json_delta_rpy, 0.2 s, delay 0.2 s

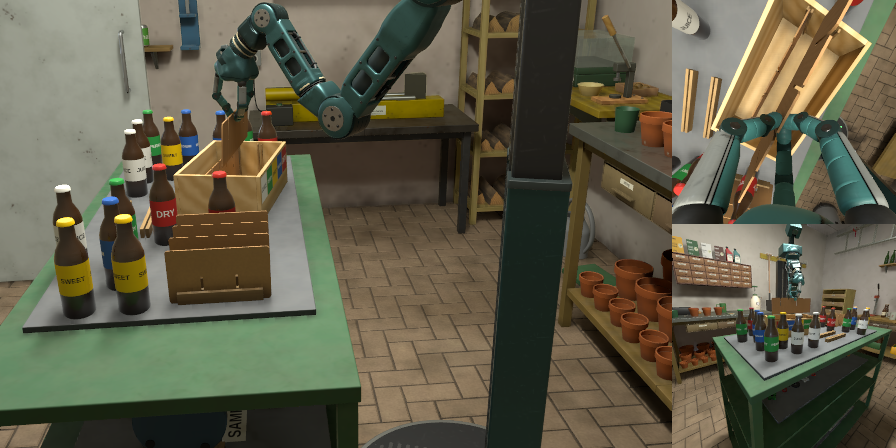R 552 -166 1093, 15 -18 -97, -98 -13 -13, 0, tips 0 -11 152, 5 3 151, -6 4 152. Base. Camera -36 1320 1422, 22 -91 -36, -97 -23 -1

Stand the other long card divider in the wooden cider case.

{"arm": {"position": {"x": -0.7, "y": -0.8, "z": 0.0}, "rotation": {"roll": -0.1, "pitch": 0.1, "yaw": -0.2}, "grip": 0.04}}
